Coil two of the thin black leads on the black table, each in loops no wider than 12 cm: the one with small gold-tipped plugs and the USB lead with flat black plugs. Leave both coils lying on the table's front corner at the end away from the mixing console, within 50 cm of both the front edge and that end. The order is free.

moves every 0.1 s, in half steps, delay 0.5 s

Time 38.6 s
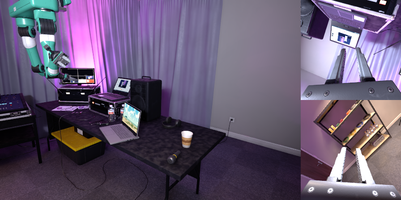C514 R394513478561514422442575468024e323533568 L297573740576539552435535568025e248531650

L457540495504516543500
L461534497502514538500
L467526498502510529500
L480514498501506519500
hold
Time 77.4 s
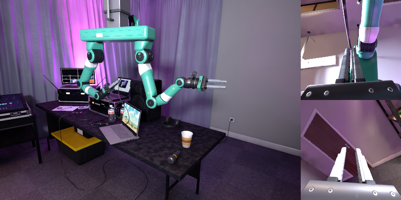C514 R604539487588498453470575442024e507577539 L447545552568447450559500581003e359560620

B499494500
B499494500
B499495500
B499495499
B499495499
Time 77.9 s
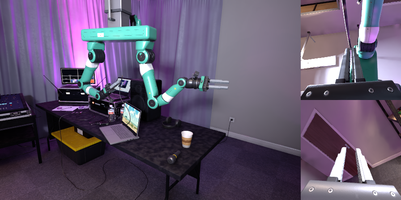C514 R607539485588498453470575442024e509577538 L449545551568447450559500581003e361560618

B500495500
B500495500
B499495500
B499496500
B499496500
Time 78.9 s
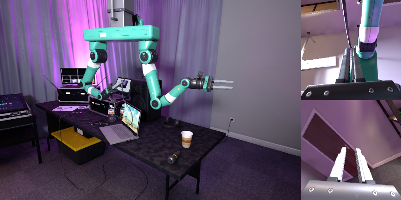C514 R611539482588498453470575442024e514577535 L453545548568447450559500581003e366560615

B500498500
B499498500
B499498500
hold
B500499500
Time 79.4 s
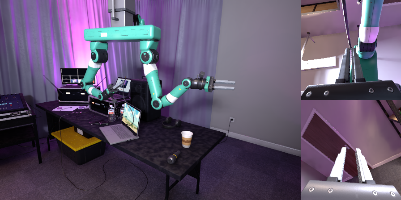C514 R613539481588498452470575442024e516577533 L455545547568447450559500581003e368560614

hold
hold
B500498500
B498490500
B496477499
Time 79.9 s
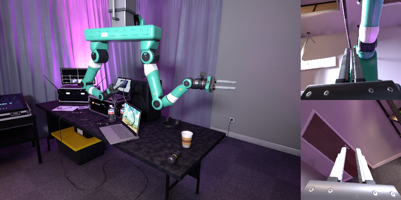C514 R614539480588498452470575442024e517577533 L456545546568447450559500581003e369560614

B494464498
B491453498
B490445498
B489440497
B489439497
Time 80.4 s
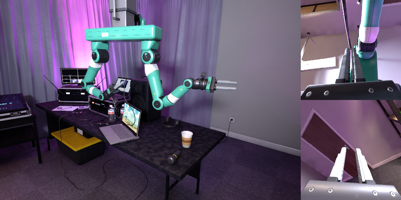C514 R617540478588498452470575442024e520577530 L459545544568447450559500580004e373560611

B489442498
B491449498
B493458498
B495470498
B497484499
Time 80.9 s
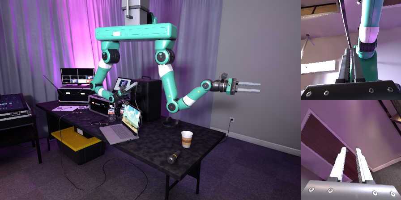C514 R639539461587498452469575442024e539577517 L482545529568447449560500580004e392560599

hold
hold
hold
hold
hold
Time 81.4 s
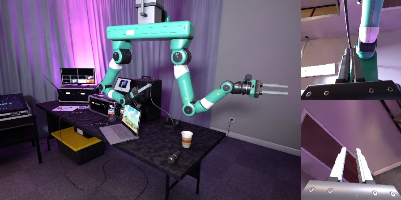C514 R658539447587498451469575442024e561577502 L502545515567447449561500579004e414560585

hold
hold
hold
hold
hold
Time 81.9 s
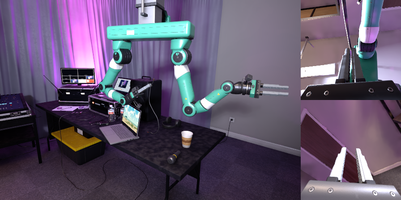C514 R658539447587498451469575442024e562577501 L501545515567447449561500579004e415560585

hold
hold
hold
hold
hold
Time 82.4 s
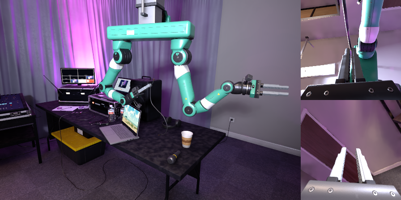C514 R658539447587498451469575442024e562577501 L501545515567447449561500579004e415560584

hold
hold
hold
hold
hold
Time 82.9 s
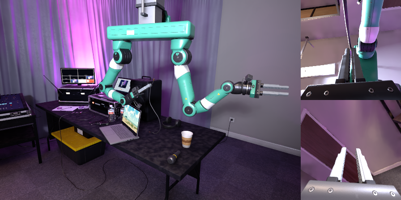C514 R658539447587498451469575442024e562577501 L501545515567447449561500579004e415560584

hold
hold
hold
hold
hold
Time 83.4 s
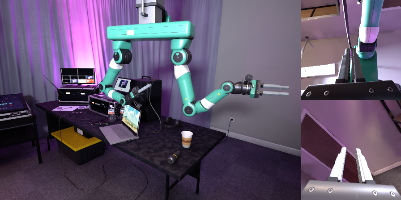C514 R658539447587498451469575442024e562577501 L501545515567447449561500579004e415560584

hold
hold
hold
hold
hold
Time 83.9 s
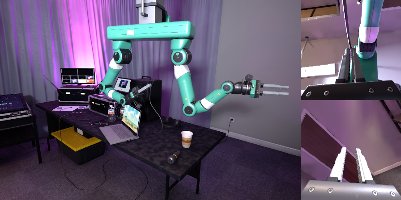C514 R658539447587498451469575442024e562577501 L501545515567447449561500579004e415560584

hold
hold
hold
hold
hold
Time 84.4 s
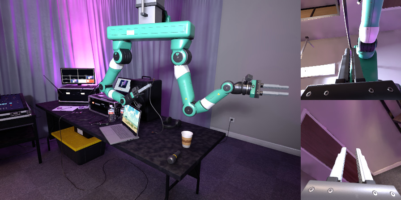C514 R658539447587498451469575442024e562577501 L501545515567447449561500579004e415560584

hold
R506504510500498500500 L508502507500496500500
R511508525502494501500 L517504514500490500500e503506495
R524516552501486503500 L536510527497478501500e508512490
R534524578502480505500 L551516540496468503500e514516487
R543532604503474506500 L564522554497460505500
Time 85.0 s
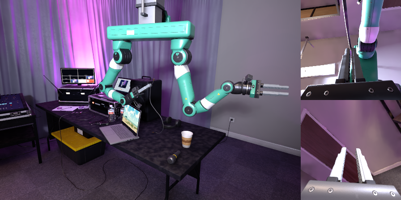C514 R658539447587498451469575442024e562577501 L501545515567447449561500579004e415560584

R544538623502472508500 L569530561498456508500
R540540634502468508500 L571536567500454512500
R535540638502468508500 L571542567502454513500
R530542640502466508500 L568546567503454515500
R522542642502466508500 L563552567504456518500
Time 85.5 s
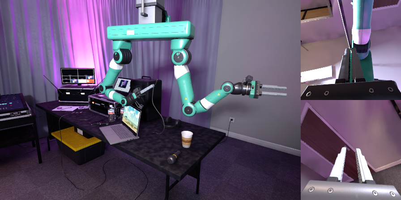C514 R662542456591500458472575440024e561577502 L507546520573447458550501586004e416562583

R514542643502466508500 L559556567504456521500
R507542644501466510500 L557560566504458523500
R500542644501466510500 L554560567503458524500
R493540645501466510500 L552560568501460523500
R484542644500466509500 L548552570497460521500
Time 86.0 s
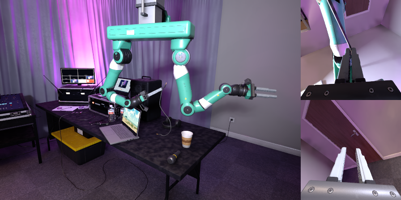C514 R670550484597506479481575437024e559578507 L521554533587453484520503598004e419566576

R478542643500466509500 L544546573494458519500
R470542641500466509500 L541542575490458517500
R464542640500464509500 L538544576488458518500
R454542637499464511500 L535548572487458520500
R449542634497464510500 L533552569486460522500
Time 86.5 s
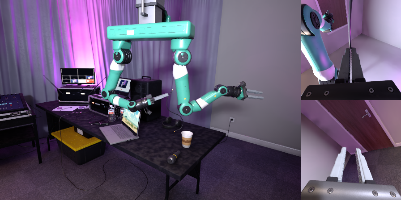C514 R670560516599513504493575434024e554579511 L534567548594469513487502599004e425571569

R441542632497464510500 L529556564485462524500
R434542628497464510500 L526558560484464528500
R427542624497464510500 L523562554484466530500
R420542620495464509500 L521566548483468531500
R414542614495464509500 L519568540482470533500
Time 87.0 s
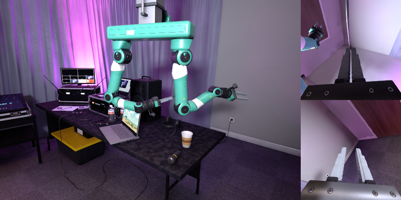C514 R662568545594520528504574433024e550579512 L542577563589483542458506591004e433576562

R408544612495464509500 L517574535481474535500
R403548604495464509500 L516584529480480537500
R400554598492464510500 L511598529477484538500
R398564590490464510500 L502616529473490536500
R395572581487464511500 L493628533471492532500
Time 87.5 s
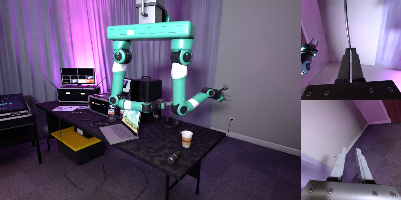C514 R648576568584526547515573433024e546579511 L546588574578504562438505578004e441578557

R393576573484464512500 L480634537471492527500
R396576564484466512500 L471628539475494525500
R424554542488474509500 L475590529482496515500
R458530522 L484548516491498509500
hold
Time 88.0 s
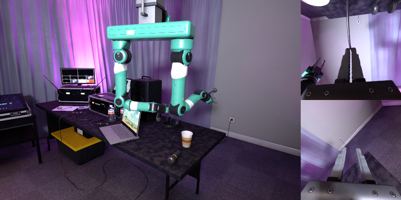C514 R626589591567535566528570434024e543579508 L548611581564535568427499569004e451579552

hold
hold
L500500500
hold
R480514507497494501500 L491522509496498503500
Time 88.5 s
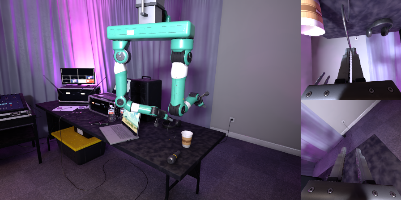C514 R612599599554544572535567434024e542579506 L545628587558550565425499567004e451579552

R443538521491484504500 L472560521491496509500
R406562533486472508500 L454596534486494513500
R385574534483466509500 L442616539483494514500
R377580528482464508500 L441624536484496512500
R375580520482464508500 L442626530484496512500
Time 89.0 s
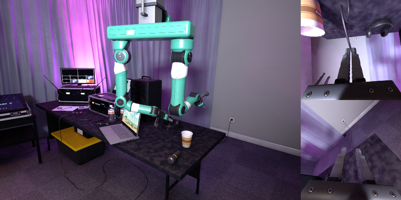C514 R612599599553544573535567434024e542579506 L544628587557550565425499567004e451579552

R372580512480462507500 L449624522484498512500
R373580503480462507500 L457620515484498512500
R371580493480462507500 L467604507486500513500
R372578484480462507500 L475578500487500511500
R372578475478460506500 L481548497
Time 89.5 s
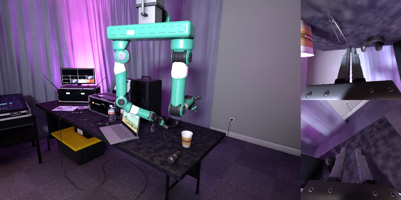C514 R592612605536554576545562435024e541579504 L535649593551560562423500564004e452579552

R373576466477460504500 L490524497
R377578457477460504500
R384578454477462504500
R399584460473466503500
R414592473469472503500
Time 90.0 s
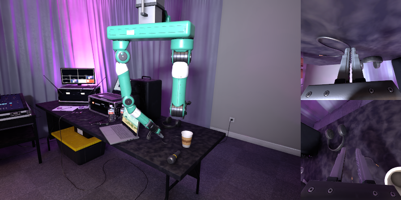C514 R566628604514565574559555441024e542579500 L527670596546569556423500564004e462579553

R433596493462482502500
R449596510457490499500
R460584519456496496500
R469566519460498494500
R476546514467500493500
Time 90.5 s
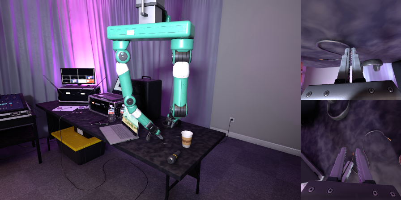C514 R542645596494577563572547449024e545578498 L527672595545571555423500563004e464579554

R483528509476500494500
R491520504481500494500
R496522503480500496500
R499530502477500496500
R499538502475500495500
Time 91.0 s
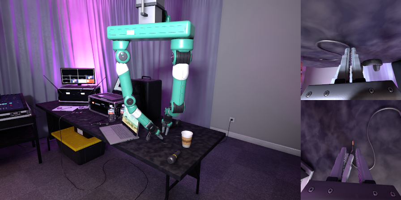C514 R532663598493592538576530443024e544579518 L527672596545570555423500563004e464579554

R500538500479500497500
R498530499
R499520497
hold
hold
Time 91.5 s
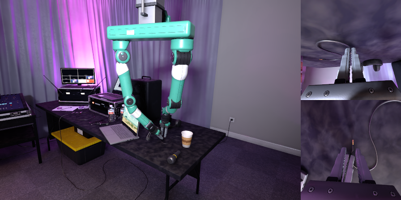C514 R531669599496597523577517439024e541576533 L527672596545570555423500563004e464579554

hold
R500500500500500500476
hold
hold
hold
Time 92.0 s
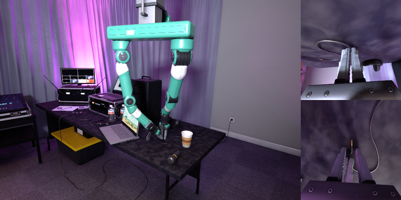C514 R530674599497599516577512438024e539570547 L527672596545570555423500563004e464579554

hold
hold
hold
hold
hold
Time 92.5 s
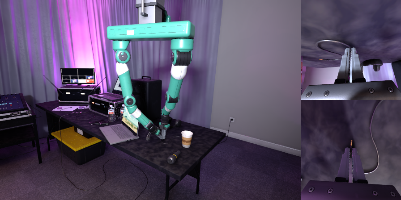C514 R530674599497599516577512438006e539570547 L527672596545570555423500563004e464579554

hold
R499500502
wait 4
R500496500500506500500 L494504494498498499522
R500494500503512499500 L489508487500496500500
R499494502504522500500 L479510477500492500500
R498498499507530499500 L474510469500488500500
R501500498507536499500 L467508468499486502500
R500500500509540500500 L466506467499484502500
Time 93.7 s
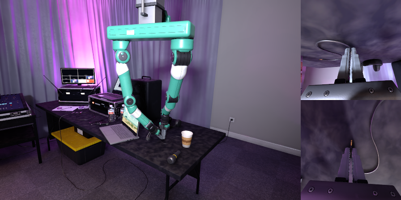C514 R530674599497599515577512438006e539570547 L527672596545570555423500563004e464579554

R500500500510540503500 L466504467497484501500
R500500500510540503500 L466502467497484501500
R500500500510540503500 L466502467497484501500
R500500500510540503500 L466502467499486502500
R499498502510540503500 L466502470499486502500
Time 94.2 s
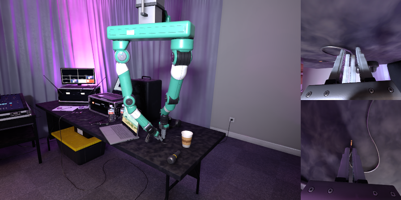C514 R530673599501598519565514425006e539572542 L522674590541571558418500558026e463579552

R501498503511540504500 L465502472499484502500
R501498503511540504500 L464502473499484502500
R501500503510538506500 L464502473499484502500
R500498504509534505500 L467502477499486502500
R500498504506528506500 L473502483497490501500
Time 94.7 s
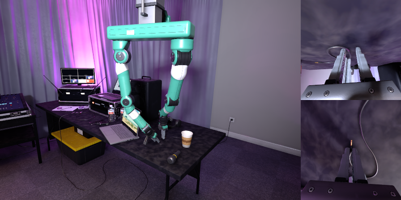C514 R530673599505597524543520412006e538573539 L516674584534571561413500549026e461579551

R501500503 L483502490
hold
R501500503502504501500 L497500498500498500500
L499500497500500500474
hold
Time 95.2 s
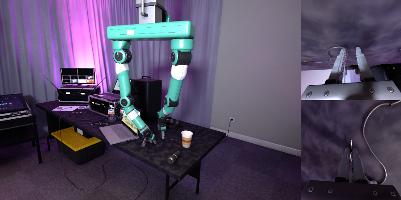C514 R530673599509595529514528405006e537574537 L508674579527571565408500538026e460579549

hold
hold
L498502499499500502500
hold
R503498504500502500500 L498500499
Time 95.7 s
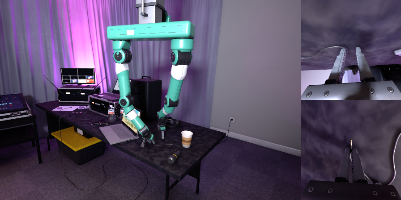C514 R530673599509595530508529405006e537574537 L507674578525572565407500536026e460579549

R503496504493510508500 L498494503499502502500
R503494504486520517500 L496486507500504500500
R503494504479528525500 L493482512500506500500
R503496504478536527500 L494478515500506500500
R503498504483564527500 L493480528500512500500
